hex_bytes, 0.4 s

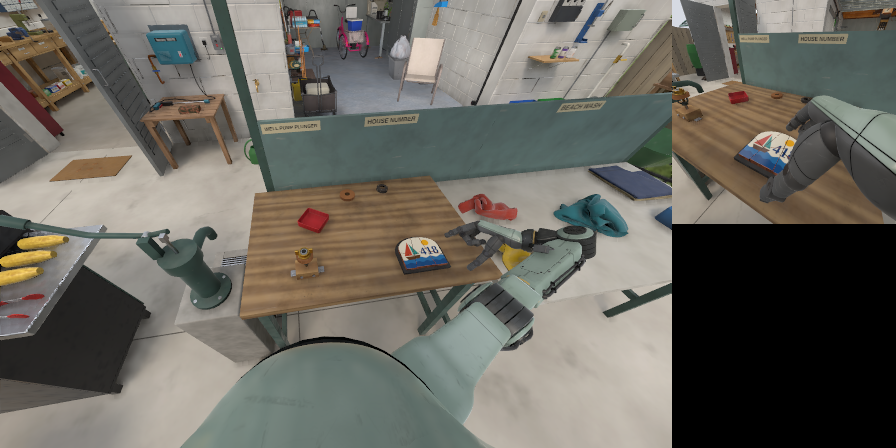R 410 604 432, -59 80 -8, -32 -15 93, 73, tips 19 -6 149, 19 118 150, 8 52 89, -13 49 80. Base. Camera 739, 0 74 67, 100 0 0

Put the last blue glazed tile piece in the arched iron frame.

done
